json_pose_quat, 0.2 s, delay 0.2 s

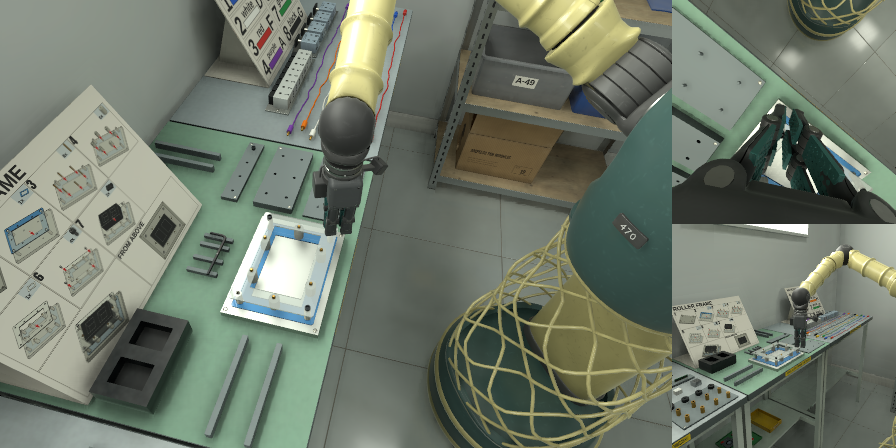R 621 -240 928, -1 0 -100, 18 98 0, 8. Base. Camera 843 234 1568, -26 -57 -77, -94 34 6
{"arm": {"position": [0.621, -0.240, 0.928], "rotation": [0.003, -0.091, -0.996, -0.001], "gripper": 0.008}, "base": [0.000, 0.000, 0.000]}

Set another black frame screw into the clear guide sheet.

{"arm": {"position": [0.628, -0.231, 0.929], "rotation": [0.002, -0.485, -0.874, 0.002], "gripper": 0.000}}
